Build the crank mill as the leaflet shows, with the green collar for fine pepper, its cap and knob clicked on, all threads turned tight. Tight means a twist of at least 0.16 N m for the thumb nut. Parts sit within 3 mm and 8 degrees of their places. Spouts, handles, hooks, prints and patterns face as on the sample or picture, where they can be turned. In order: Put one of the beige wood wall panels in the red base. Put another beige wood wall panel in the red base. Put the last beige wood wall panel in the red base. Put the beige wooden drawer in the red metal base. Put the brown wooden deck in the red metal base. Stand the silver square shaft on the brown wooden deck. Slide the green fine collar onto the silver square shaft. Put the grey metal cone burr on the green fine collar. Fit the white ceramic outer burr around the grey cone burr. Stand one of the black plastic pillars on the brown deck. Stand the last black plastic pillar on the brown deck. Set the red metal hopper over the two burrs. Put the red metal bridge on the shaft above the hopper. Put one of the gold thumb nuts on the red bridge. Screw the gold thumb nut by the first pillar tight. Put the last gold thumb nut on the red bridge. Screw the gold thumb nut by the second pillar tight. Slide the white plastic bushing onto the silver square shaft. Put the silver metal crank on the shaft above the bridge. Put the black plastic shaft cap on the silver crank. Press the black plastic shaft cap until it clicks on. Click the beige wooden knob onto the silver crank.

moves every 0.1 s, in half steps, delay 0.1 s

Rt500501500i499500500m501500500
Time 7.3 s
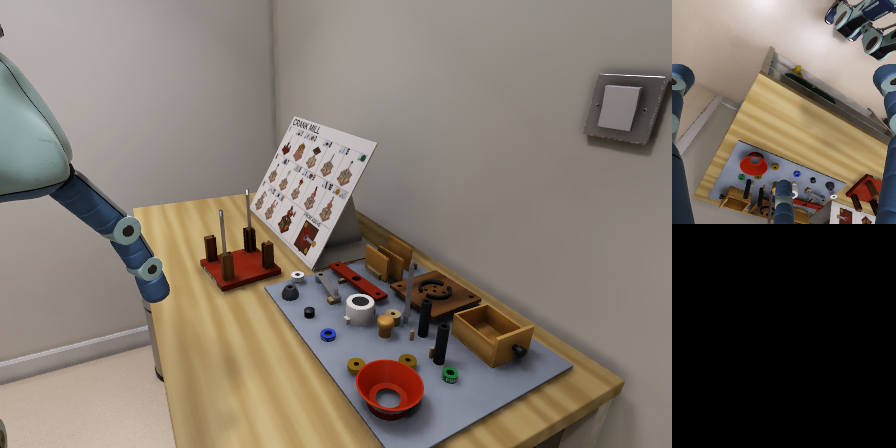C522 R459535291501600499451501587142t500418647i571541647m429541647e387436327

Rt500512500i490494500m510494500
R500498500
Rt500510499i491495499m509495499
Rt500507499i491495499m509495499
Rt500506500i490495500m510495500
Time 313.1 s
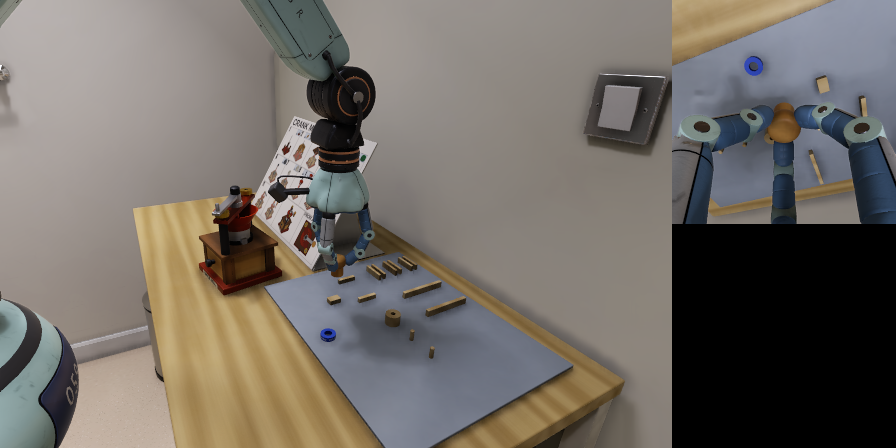C522 R500571394501600501533498594020t500482646i515509646m483509646e448447363

R418448533502500501500
R416450534
R415452532
R416454534502500501500
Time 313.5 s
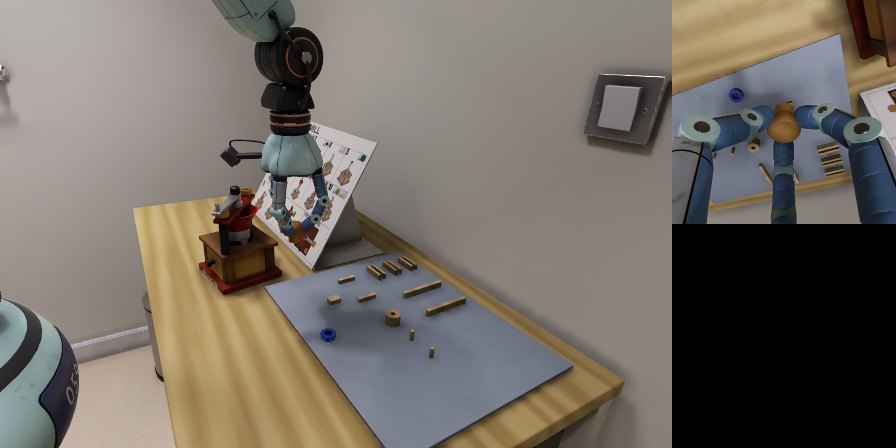C522 R482560401502600503533497594020t500483646i515509646m483509646e433437361

R416454534
R416456534502500501500
R418460533
R424464532
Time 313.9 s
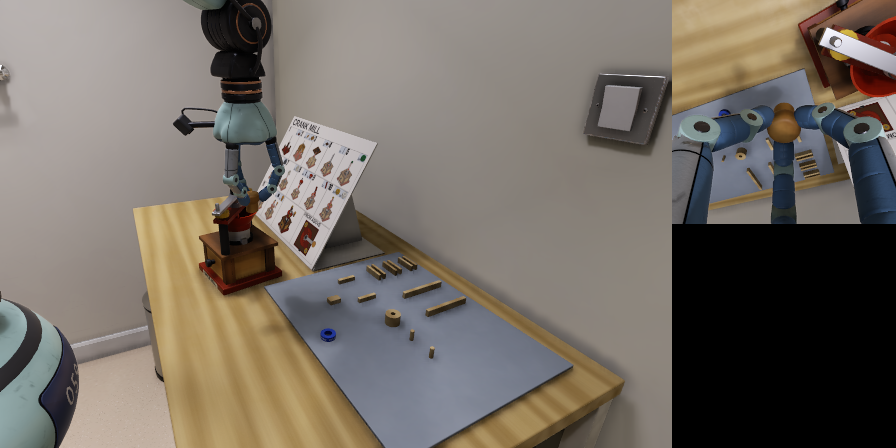C522 R463550408502600505533495594020t500483646i515509646m483509646e420431357

R433474527502500501500
R446486523
R465500516
R482508509t500513494i483489490m516491491
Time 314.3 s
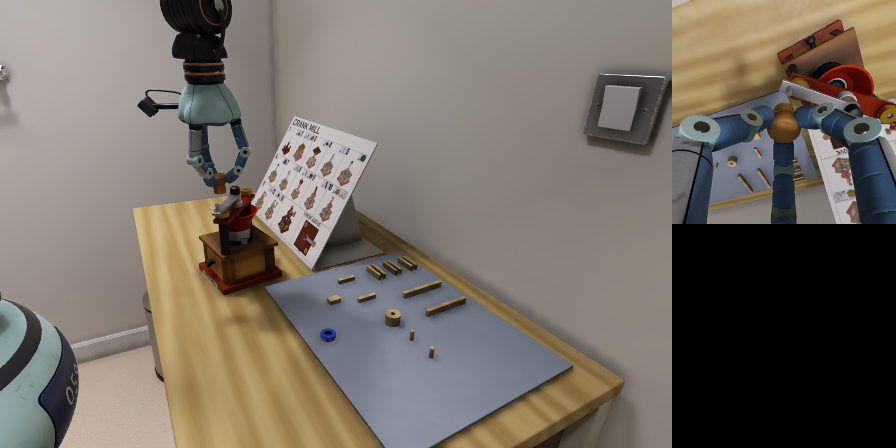C522 R450545414502600506533494594020t500483646i515509646m483509646e412428354

R493508504t500511495i486491492m513493493
hold
hold
hold
R500502500
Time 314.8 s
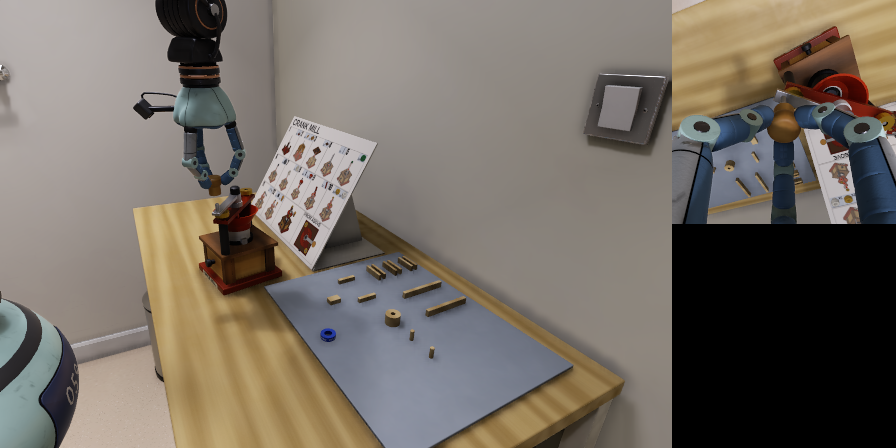C522 R448547415501600506533494594020t500482646i515509646m483509646e412428354

R500506500
R502510499
R502512499
R500512500502500499500
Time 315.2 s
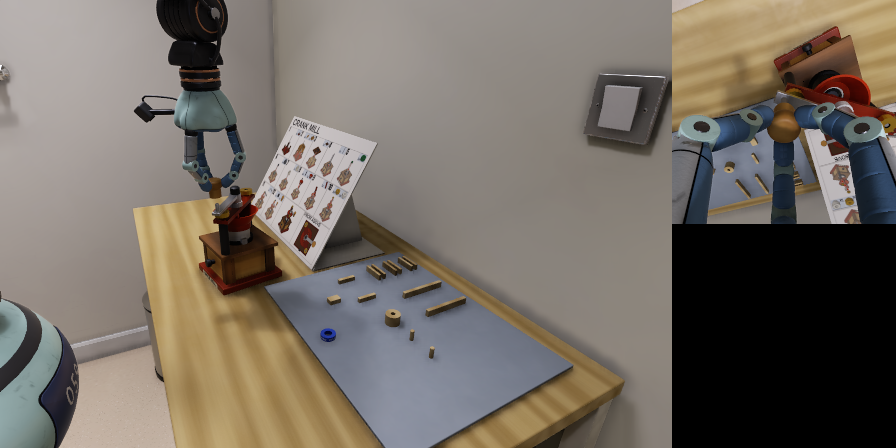C522 R449548415501600506533494594020t500482646i515509646m483509646e412429355

R500512500
R499510498
R500510500
R500510500
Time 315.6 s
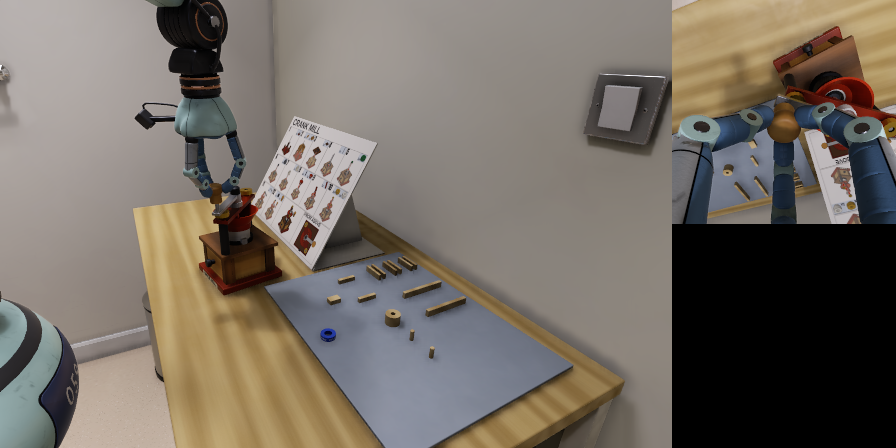C522 R449551415502600507533493594020t500482646i515509646m483509646e413429356

R500510500
R500508500
R500508500
R501508502
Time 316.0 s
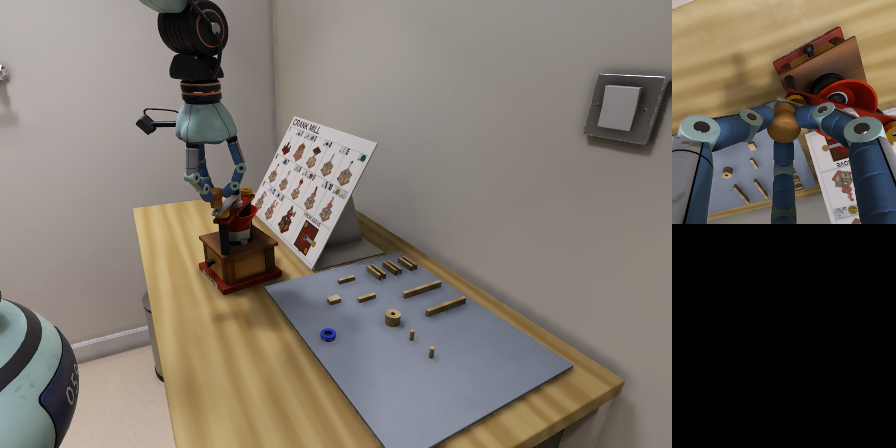C522 R449553415501600507533493594020t500482646i515509646m483509646e414430357

R501508502
R500506500
hold
hold
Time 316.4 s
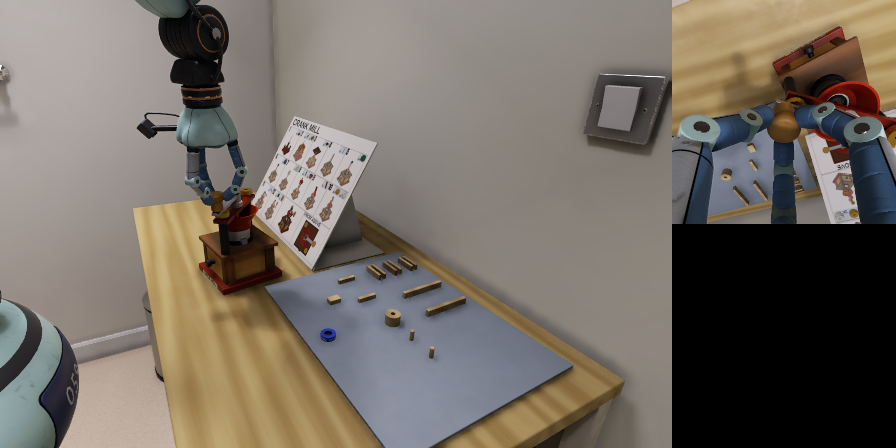C522 R449554415502600507533493594020t500482646i515509646m483509646e415430358

Ri485490492m514492493
R500502500502500501500t500518490i477485485m523487486
R500502500504500501500t500523487i472483480m528485481
R501504498
R500508500
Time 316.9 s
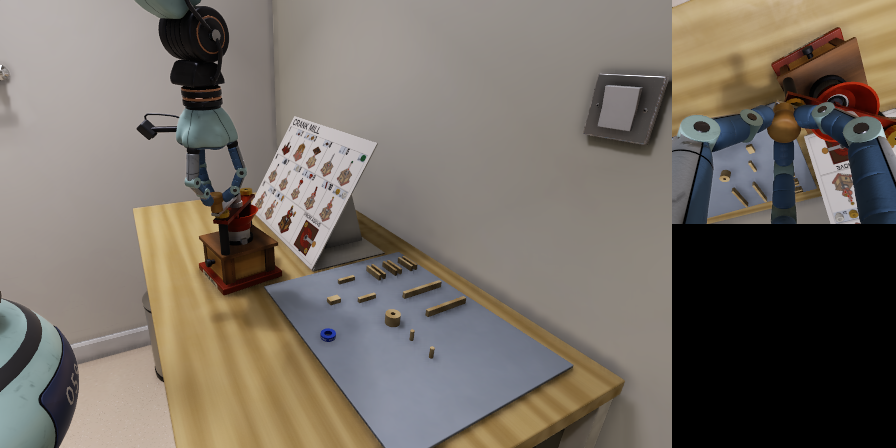C522 R449554415501600508533492594020t500483646i515509646m484509646e415430358

R500510500t500523487i471482478m528484480
R500512500t500526484i468481474m531482476
R501516502t500529482i465479470m534480473
R501518502t500530480i463478467m536479470
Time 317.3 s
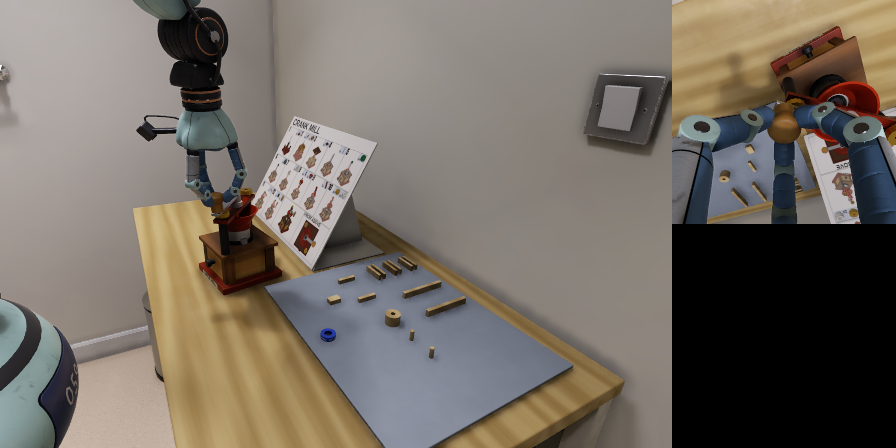C522 R449555415501600509533491594019t500483646i515509646m484509645e415430358

R501520502
R501524502t500530480
R501528502
R501530504
R501532504
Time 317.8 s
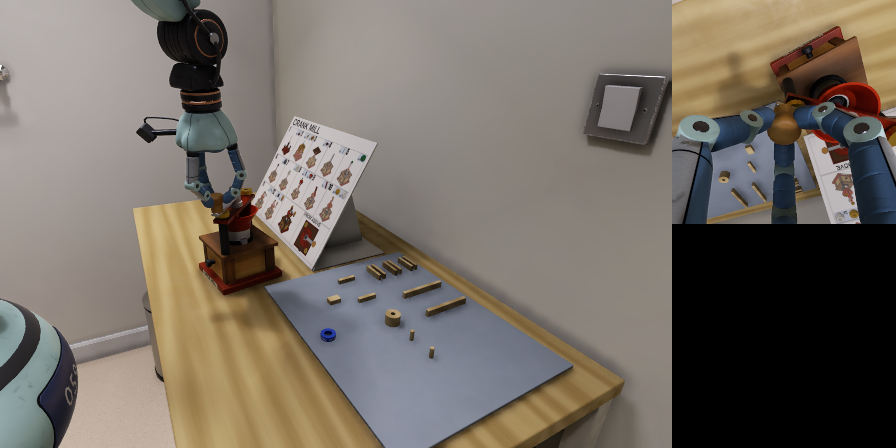C522 R449555415502600509533491594019t500484645i515509645m484510645e415430359

R503502503500500500500
hold
hold
R500504500
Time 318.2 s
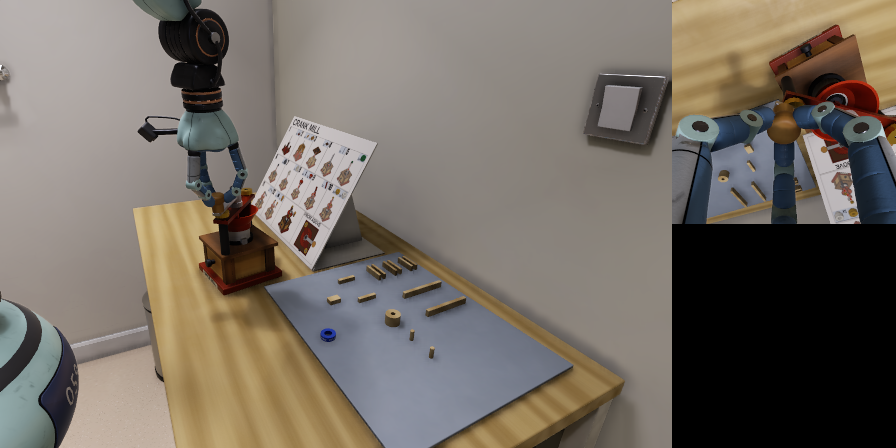C522 R449555415502600509533491594019t500483645i515508645m484509645e415430358

hold
hold
R499500502494500502500t500526485i468482475m531482477
R499496502490500501500t500520490i474485483m525485484
R499494504488500501500t500516493i479489488m519489489
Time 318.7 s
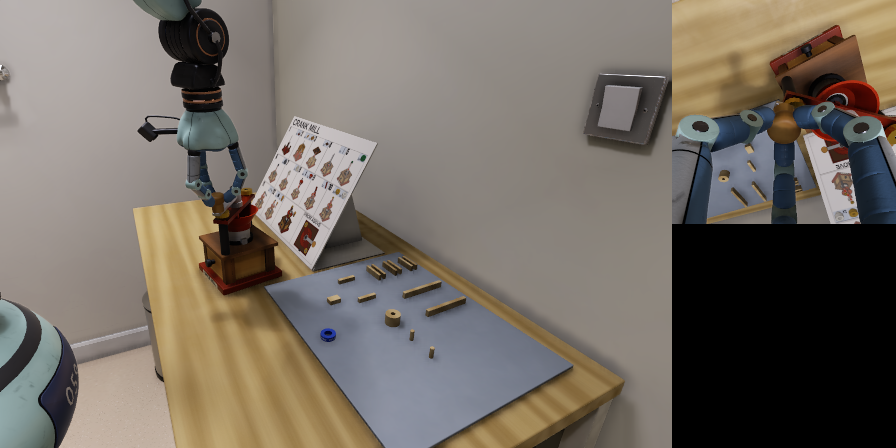C522 R449555415501600508533492594019t500483645i515508645m484509645e415430359

R501494502490498501500t500513495i483491491m516491492
R508496500494490500500t500512495i485492492m513493493
R516498498498480499500t500511495i486493493m512494494
R521500500500472500500t500510496i488494494m511494495
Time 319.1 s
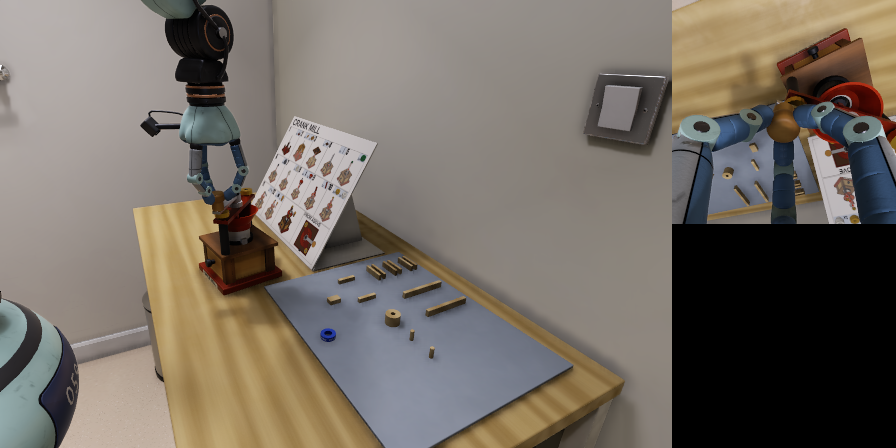C522 R449554415501600501530499595020t500482646i515508646m484509646e416431361

R523500502500468500500t500509496i489495495m510494496
R521500502500468500500t500508496m509495496
R519500503500466500500i490495495
R520500505500466500500t500508497m509495496
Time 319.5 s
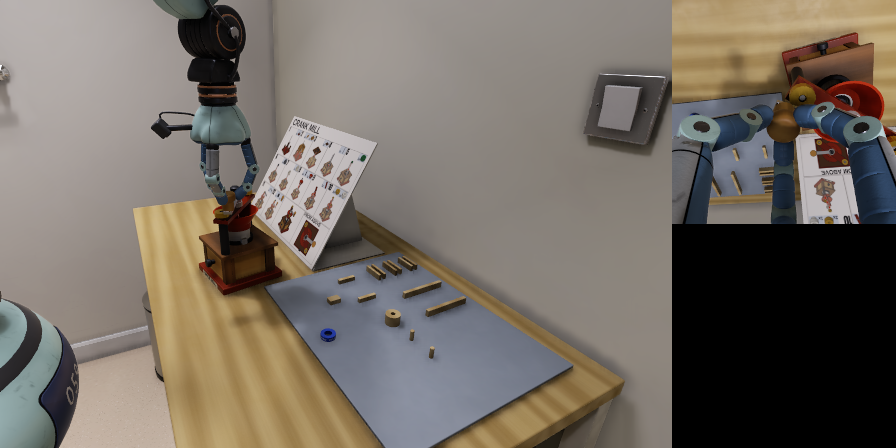C522 R454554415501600501508499600021t500482646i515508646m483509646e418432362

R521502507500466500500i491495496
R521502507500468500500m508496496
R519502509500466500500
R517502510500466500500
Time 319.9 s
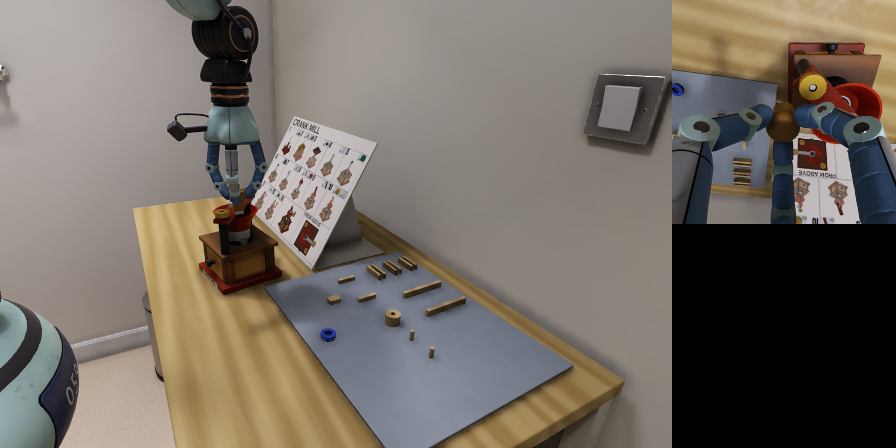C522 R459554416500600501483499599021t500481647i515509646m483509646e420433363

R518504512500468500500i492495496
R516504512500474500500
R511504511500482500500
R506504507500490500500
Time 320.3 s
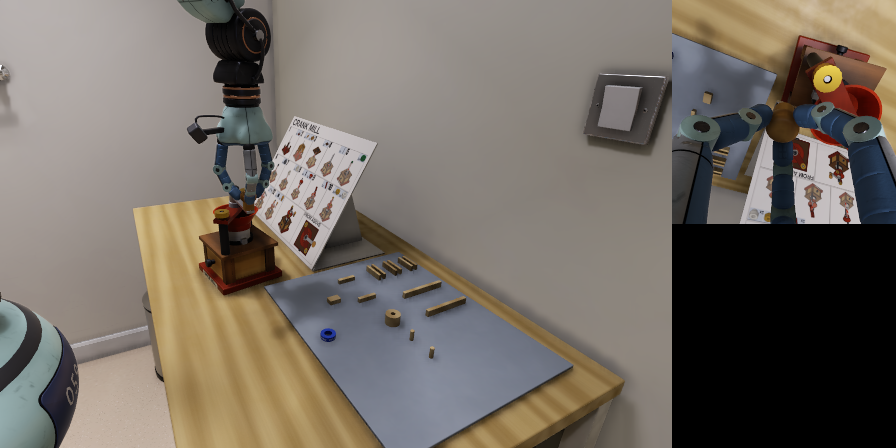C522 R463554418500600501460499592021t500481647i515508646m483509646e423435366

hold
hold
R499500504502498499500i492496497m508498497
R501500504502496499500
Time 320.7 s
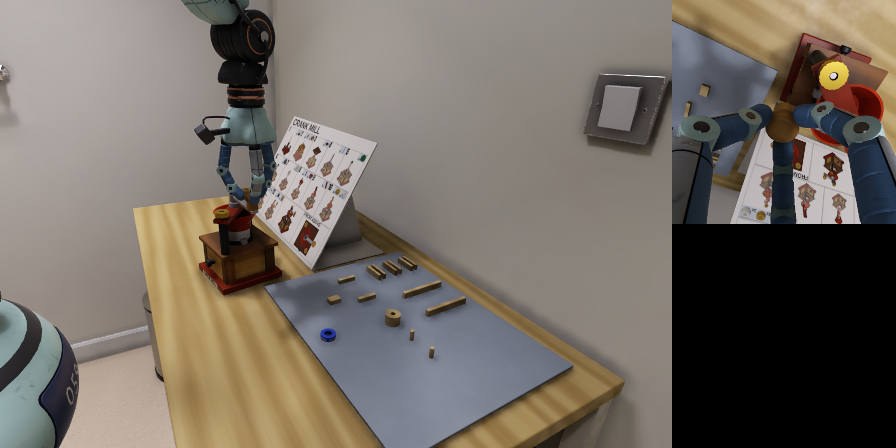C522 R464555419500600501456499590021t500481647i515508646m483509646e423435366

R499502504500498500500
hold
hold
R499500502t500507497i494497497m506498498
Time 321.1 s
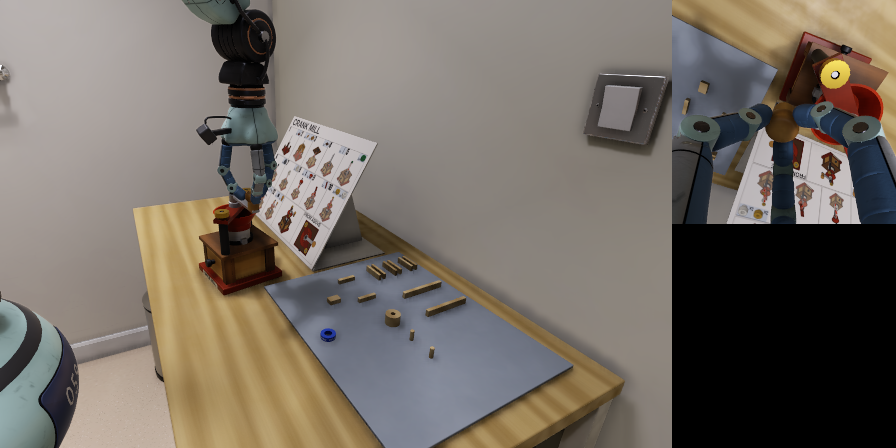C522 R464555419500600501454499589021t500481647i515508646m483509646e424435366

R499498502t500502499i498499499m502499499
Rt500499500i501500500m499500500
Rt500497500i503502500m497502500
Rt500495500i504503500m496503500
Rt500494499i507505500m494505500
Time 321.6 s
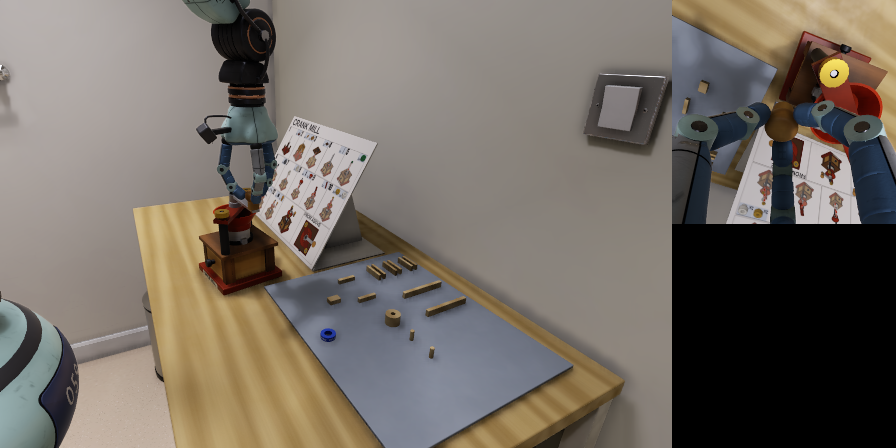C522 R464554420500600501454499589025t500478647i517508647m481509646e423435366

Rt500495499i505504500m497503500
Rt500498499
R500488500m500500501
R500472500t500501500
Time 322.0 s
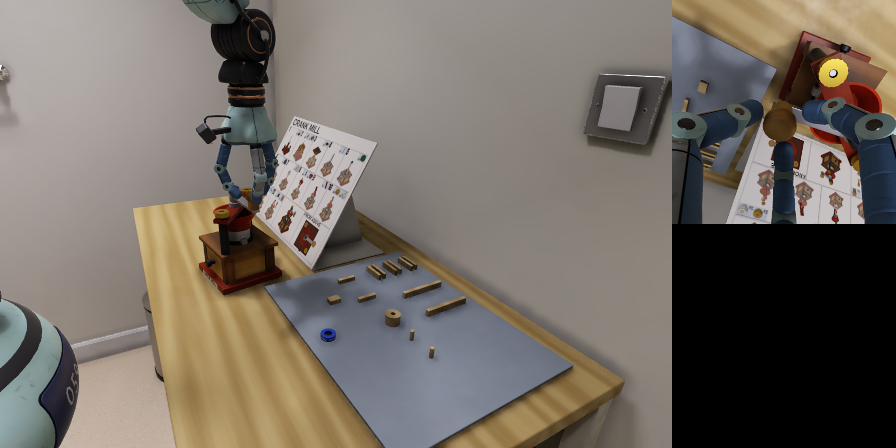C522 R464554420500600501454499589037t500473646i523513646m477513646e423435366

R500450500
R498432499
R498426499498500501500
R500432500
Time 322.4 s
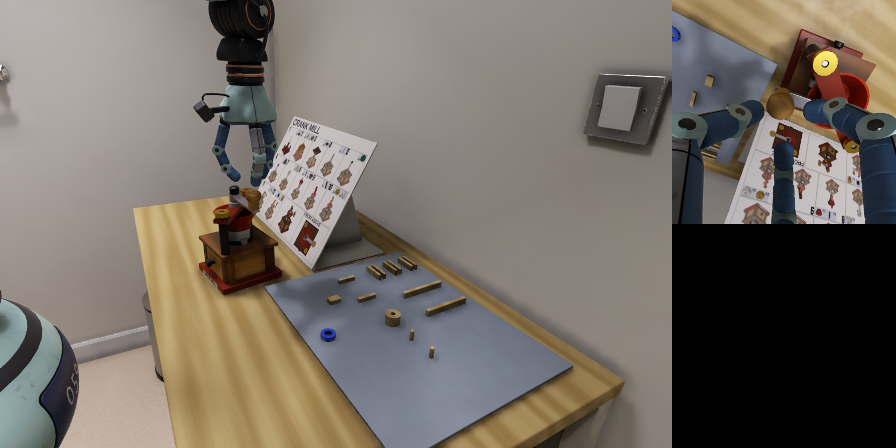C522 R464544420500600501454499589037t500473646i523513647m477513647e420432362

R501450502
R500466500498500501500
R500482500
hold
